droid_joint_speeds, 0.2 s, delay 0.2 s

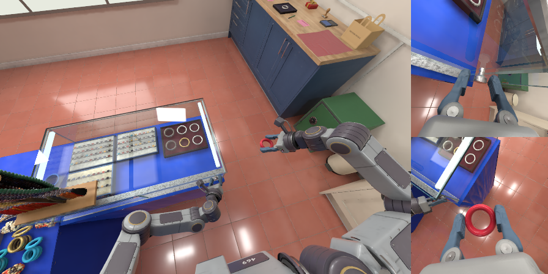R joints 87 86 102 114 65 -12 78, 382 -324 296, 39 39 -83, 71 -71 0, 52. L joints 45 5 68 93 -34 66 -80, 326 -100 96, 71 -36 -61, 0 -86 51, 33. Torso joints 636. Base. Head -15 63. Camera 221 -16 819, 44 -12 -89, -26 -97 0

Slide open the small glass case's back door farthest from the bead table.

[0.00, 0.00, 0.00, 0.00, 0.00, 0.00, 0.00, 0.41, 0.00, -0.01, -0.01, 0.00, 0.00, 0.01, 0.00, 0.88, 0.000, 0.000, 0.000, 0.00, 0.00, 0.00]
